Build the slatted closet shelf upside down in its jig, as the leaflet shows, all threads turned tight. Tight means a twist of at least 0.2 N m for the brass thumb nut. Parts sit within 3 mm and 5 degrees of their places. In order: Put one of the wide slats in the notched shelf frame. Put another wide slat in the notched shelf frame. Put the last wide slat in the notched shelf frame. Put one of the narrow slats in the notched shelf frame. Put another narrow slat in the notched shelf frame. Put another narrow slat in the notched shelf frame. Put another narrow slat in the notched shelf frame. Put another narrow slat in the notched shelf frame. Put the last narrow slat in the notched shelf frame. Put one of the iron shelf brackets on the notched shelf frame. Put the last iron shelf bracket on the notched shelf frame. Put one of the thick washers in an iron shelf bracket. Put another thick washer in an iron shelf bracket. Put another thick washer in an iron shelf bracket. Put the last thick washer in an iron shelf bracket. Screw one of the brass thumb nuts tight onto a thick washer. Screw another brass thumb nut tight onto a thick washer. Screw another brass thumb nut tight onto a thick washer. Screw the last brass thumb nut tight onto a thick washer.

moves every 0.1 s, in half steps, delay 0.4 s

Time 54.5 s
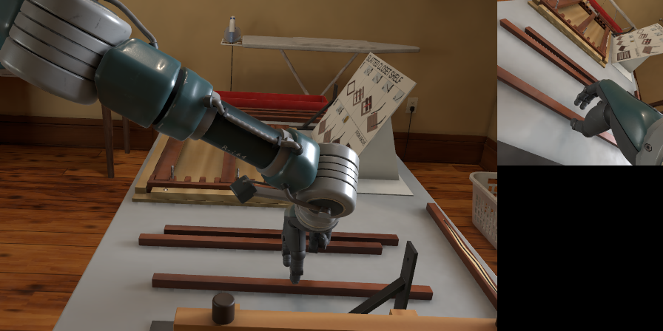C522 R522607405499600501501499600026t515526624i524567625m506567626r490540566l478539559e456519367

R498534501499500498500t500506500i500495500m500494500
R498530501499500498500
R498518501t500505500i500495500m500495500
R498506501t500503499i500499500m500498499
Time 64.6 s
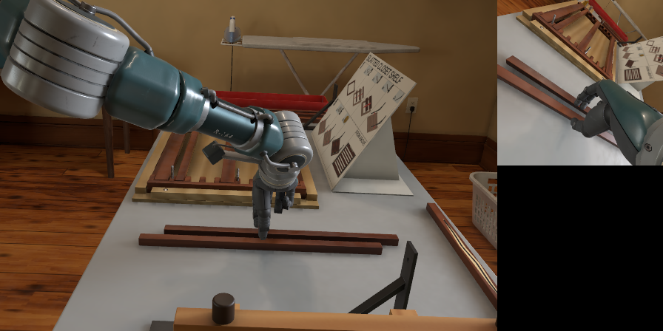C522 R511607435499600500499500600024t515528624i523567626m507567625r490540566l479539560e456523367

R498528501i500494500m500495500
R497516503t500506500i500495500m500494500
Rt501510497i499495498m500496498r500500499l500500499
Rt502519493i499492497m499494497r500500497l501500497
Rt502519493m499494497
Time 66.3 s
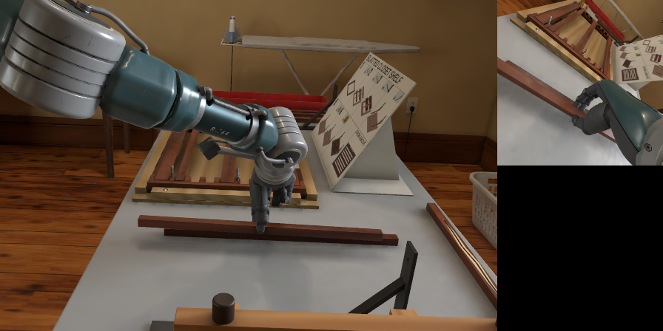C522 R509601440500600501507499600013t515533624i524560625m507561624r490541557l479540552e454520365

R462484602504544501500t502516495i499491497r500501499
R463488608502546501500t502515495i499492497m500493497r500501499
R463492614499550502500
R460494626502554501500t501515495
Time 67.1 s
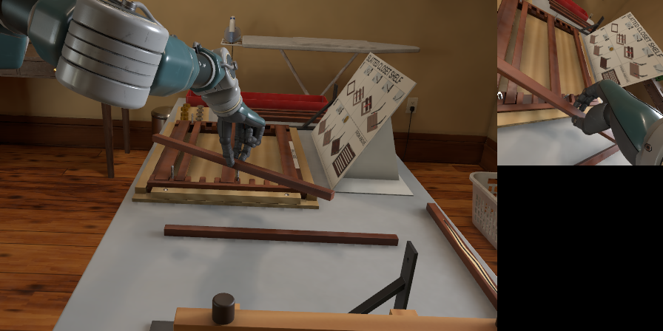C522 R495590481499600501562500578013t515533624i524561625m507561625r490543556l478541551e470527383

R452516638500560500500e507556697
R451522636499558502500e485550695
R452530632499556502500e461546682
R464536604500544500500e454536641
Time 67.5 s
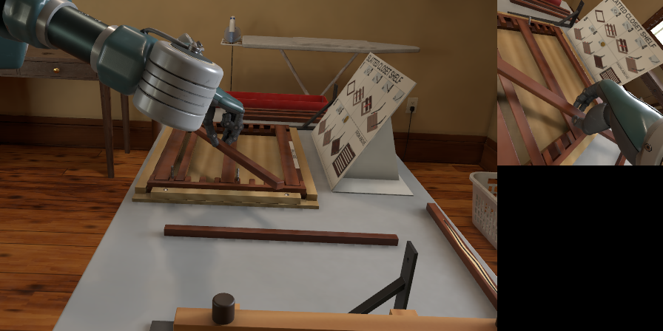C522 R486591509499600503588499548013t515533624i524561625m507561625r490543556l478541551e480542418

R473538569500528500500e459526590
R487530532500514500500e476516543
Re491506516
R498502501502502499500
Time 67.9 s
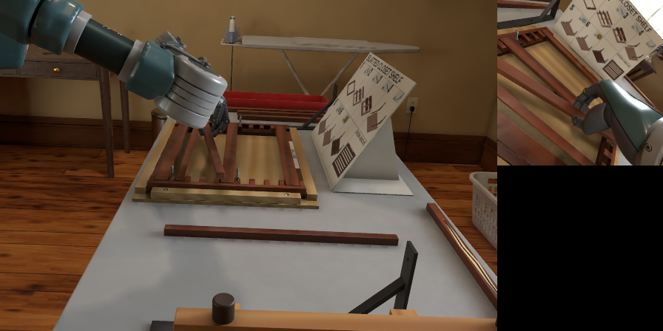C522 R477595535499600503600501510013t515533624i524561625m507561625r490543556l478541551e474551453

hold
hold
hold
hold
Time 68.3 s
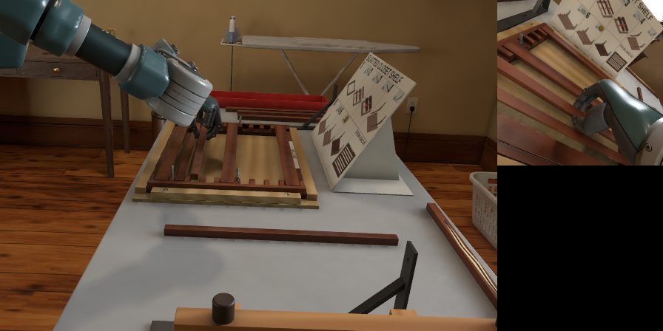C522 R475600542499600503600501500013t515533624i524561625m507561625r490543556l478541551e470553459

hold
R501500498
hold
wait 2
R498506501496498501500
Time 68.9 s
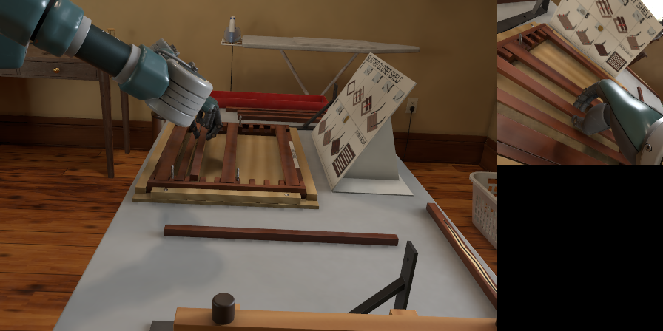C522 R475600542500600504600500500013t515533624i524561625m507561625r490543556l478541551e471554459

R498512499492498500500
R498516499
R499516498
R499514496
R498512491498500499500t501512496i499494498m499494497
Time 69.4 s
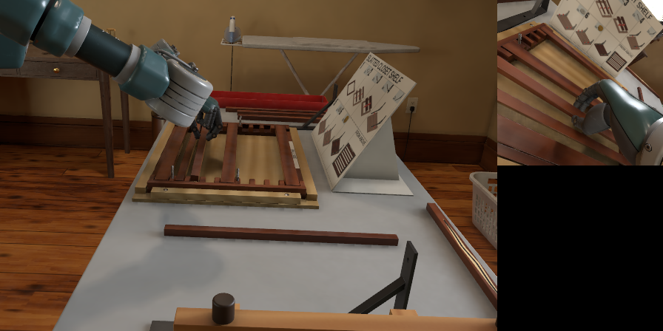C522 R475601541499600502600501501013t515533624i524561625m507561625r490543556l478541551e470554459

R497514495496500501500t500504499i500498499m500498499
R498516499t500499500i500501500m500501500
R498512499t500499500i500501500m500501500
Rt500499500i500502500m500502500
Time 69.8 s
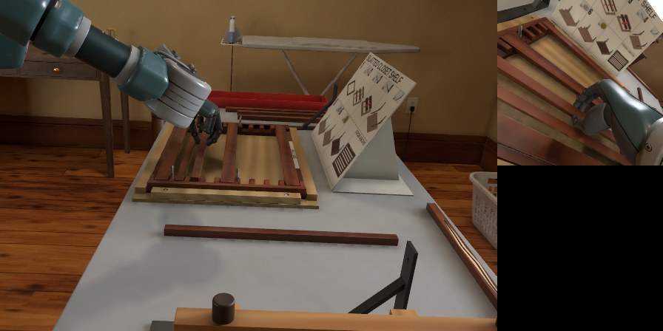C522 R475605541500600500600500501013t515533624i524561625m507561625r490543556l478541551e470555459

Rt500498500i500502500m500502500
Rt500497500i500503500m500503500
R498498501498500499500i500502500
hold
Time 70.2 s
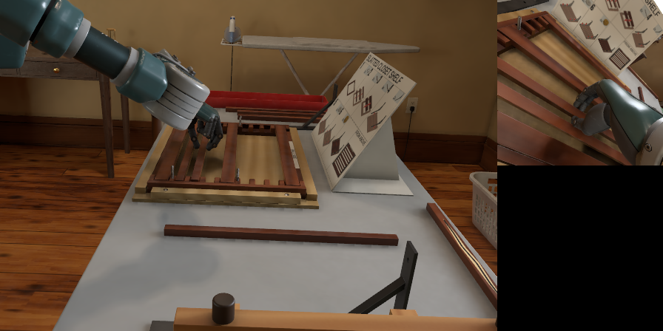C522 R475607540499600498600501501017t515531624i524562625m507562625r490543556l478541551e469555459

Rt500498500
hold
R498490499t500495500i500502500m500502500r500498502l500499502
R501474498r500498506l500498505
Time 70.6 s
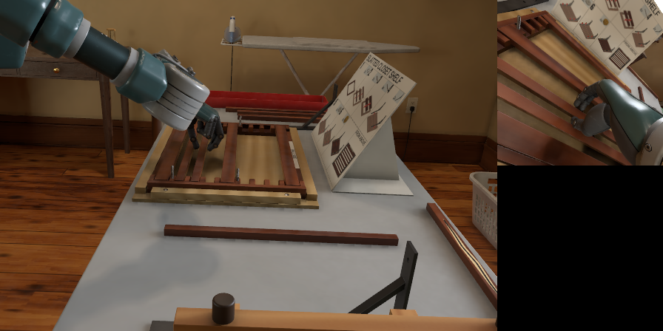C522 R475607540499600497600501501021t515529624i524565625m507565625r490543556l478541551e469555460

R515462483500504500500t499494500r500499505
R538460458501512498500t500499500r500500503e526478464
R562468430501520498500t500501500r500500504l501500502e531480440
R580478410500526500500t500502500r500501503e529484425
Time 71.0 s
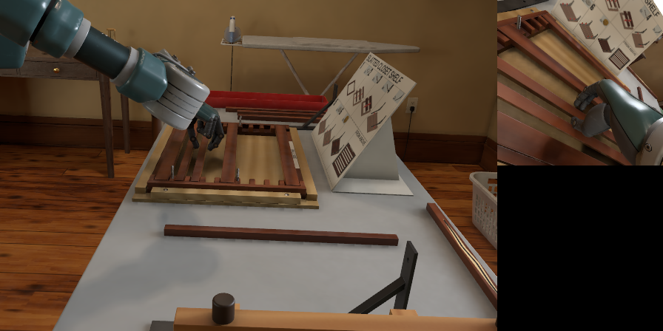C522 R475607540499600497600501501022t515529624i524566625m507566625r490542556l478541551e469555460

R585492399500530500500r500500503l500500502e522492417
R586498397500532500500l500500502e518492418
R582502396501534498500e513494423
R582502396501536498500r500499501l501500502e508492425
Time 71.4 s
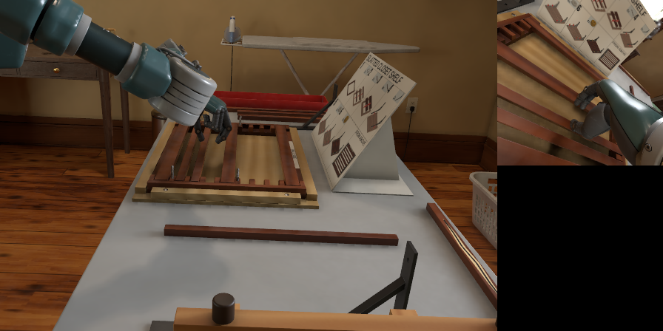C522 R484599531500600498600500492028t515525624i524567625m507567625r490541563l479539556e475551449

R579506393499538498500e502494430
R575508390498542499500e499494435
R569510388500544500500e496496439
R568510386501548498500e495496443
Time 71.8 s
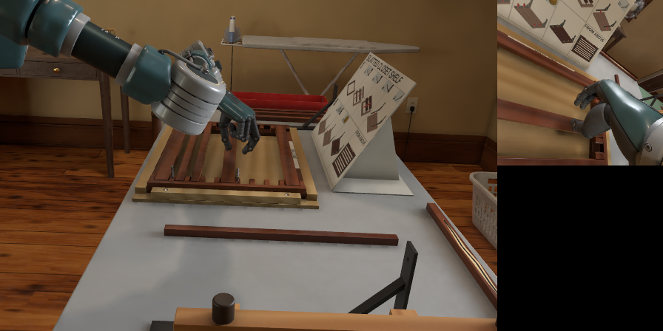C522 R500598513499600498596500473027t515526624i524567625m507567625r490541565l478539558e477550437

R563510382501552498500e493496448
R555510380501558498500e492498454
R541510379501564498500e491498458
R525510376501570498500
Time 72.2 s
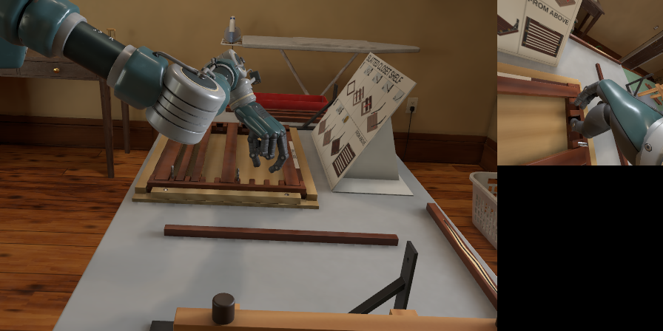C522 R516600491499600499585500447027t515526624i524567625m507567625r490540566l479539560e477549423

R502510387500574500500
R475510402500574500500e487502465
R459512431500564500500e497484466
R455514459498546499500e501476471
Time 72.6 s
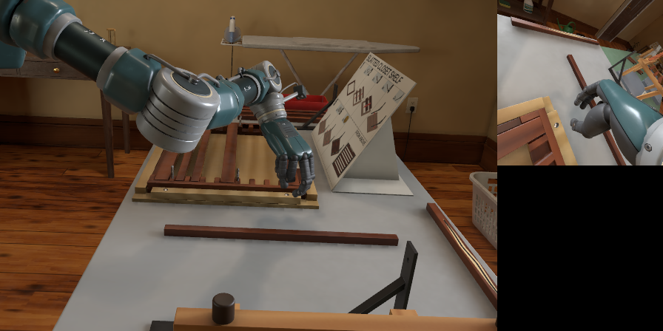C522 R528603463500600500552500415027t515526624i524567625m507567625r490540566l479539560e475548411

R465512482498526499500e504484486
R480506497500512500500
hold
hold
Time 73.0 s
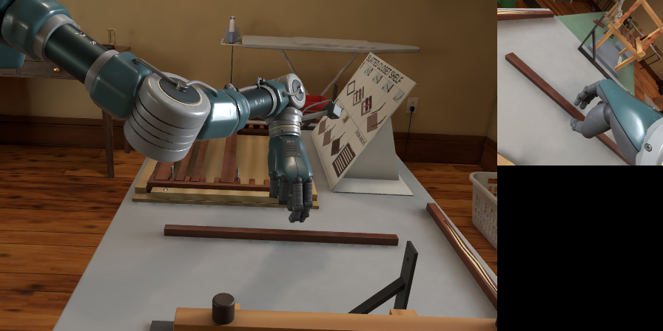C522 R524606445500600501507501400027t515526624i524567625m507567625r490540566l479539560e474547404

hold
hold
hold
R497498503
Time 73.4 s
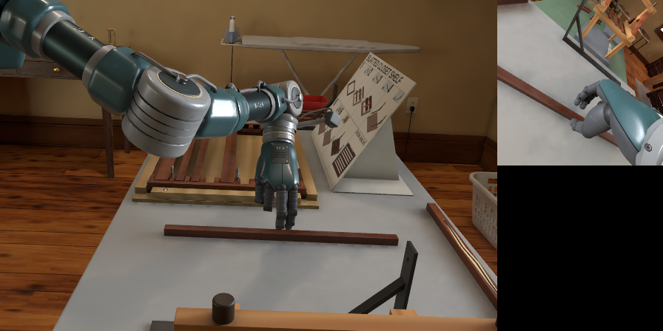C522 R521607444500600500499500400027t515526624i524567625m507567625r490540566l479539560e474546403

hold
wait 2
R498512499
R498528499498498499500t500502500i500497500m500497500
R498536499t500504500i500495500m500495500
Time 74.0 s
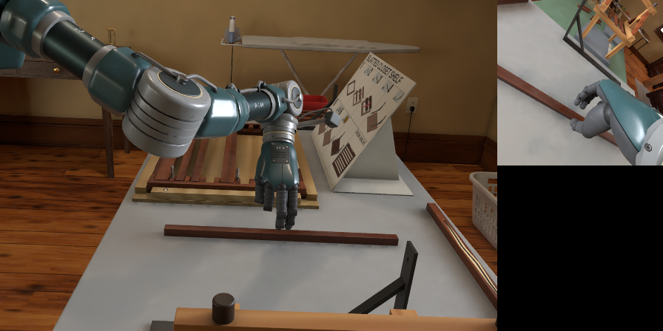C522 R521607444500600500499500400027t515526624i524567625m507567625r490540566l479539560e474546403

R498530501i500495500
Rt500503500i500495500m500495500
R496504501t500503500
Rt500503500
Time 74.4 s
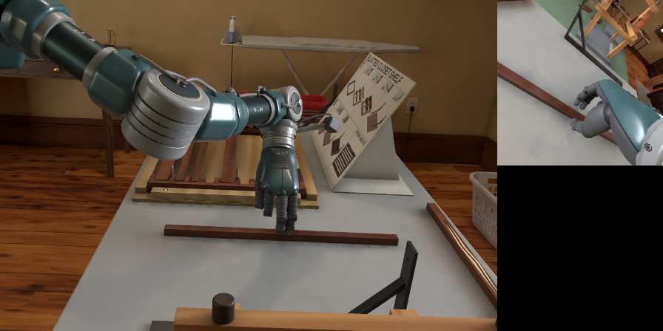C522 R521611444500600500500500400022t515528624i524565625m507565625r490540566l479539560e473548404

Rt501506499i499496499m499497499
Rt502521492i498489496m499490495r500501498l500500498
Rt504532485i497483493m499484492r500500497
Rt503529488i497485494m499486493l501500497
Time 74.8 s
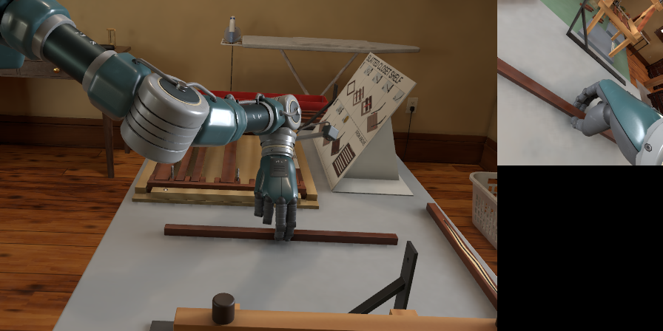C522 R521614444500600500500500400016t515530624i524561626m507561625r490540566l479539560e473549405

R499488502t503526489r500500497
R500468500500498500500t503525490m499487494r500500497l501500497
R499452502500488500500t503523491i498486495
R501450504502470501500t502521492i499487495m500489495r499500497l500500498e505468474
R498454516502452501500t502519493i499488496m500490496l500500498
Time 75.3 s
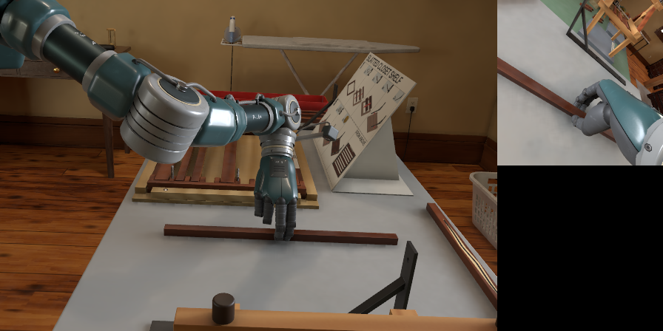C522 R521614444500600500500500400012t515533623i523560625m506560625r491540563l479539557e473549405

R493456533502440501500t501518494i498489496m499491496r500501497l500500498
R482460557500436500500t501517495i498490497m499491496r500501498l500501498
R475462576501434498500t501516495i498491497
R465466598501434498500m500492497r500501499l500501499e516486519
